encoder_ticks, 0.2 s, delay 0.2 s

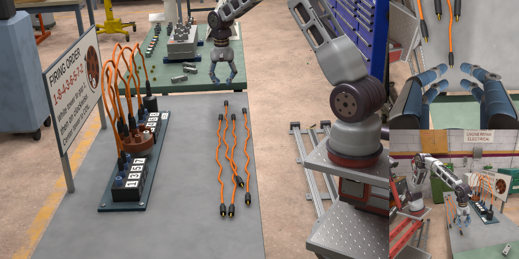R joints 105 33 89 0 57 -47, 155 -586 104, 0 -2 -100, 53 -85 1, 24, tips 18 -20 146, 18 20 146, -18 20 146, -18 -20 146. Torso joints 307. Base. Camera 1684 408 773, -72 -54 -43, -57 82 -8
3244,2421,3066,2052,2695,1509,24,18,-20,146,18,20,146,-18,20,146,-18,-20,146,307,0,0,2048

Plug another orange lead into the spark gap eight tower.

3254,2434,3061,2047,2697,1505,24,18,-20,146,18,20,146,-18,21,146,-18,-20,146,307,0,0,2048
